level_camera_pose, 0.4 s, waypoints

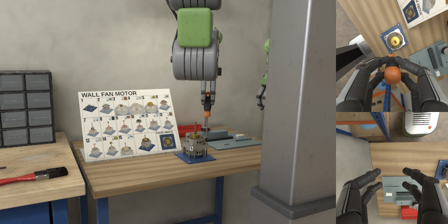R 449 218 1280, 0 100 0, -91 0 -41, 48, tips 19 -32 146, 18 32 147, -18 32 147, -18 -32 147. L 161 181 1188, 0 100 0, 10 0 99, 8, tips 19 13 146, 18 -11 146, -18 -11 146, -18 12 146. Base. Camera 423, 0 19 98, 100 -1 0
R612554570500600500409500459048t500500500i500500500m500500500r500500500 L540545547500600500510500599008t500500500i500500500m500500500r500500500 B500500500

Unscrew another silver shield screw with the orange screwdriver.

Ri500500501m500499500 L540545547500600500584500554000t499490496i502518492m502516493r502479491
